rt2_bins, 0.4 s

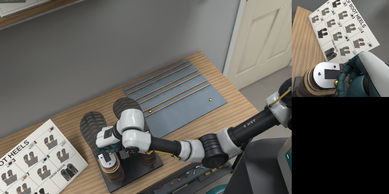R 633 -160 1038, 0 0 -100, 100 -7 0, 0, tips 18 41 106, 20 50 107, 7 45 63, -10 42 56, -22 42 51. Base. Camera 442 268 1956, 4 -59 -81, -100 3 -7

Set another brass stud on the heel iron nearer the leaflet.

0 128 128 140 128 128 128 255 128 127 130 128 129 129 128 128 128 128 129 128 128 128 128 128 128 128
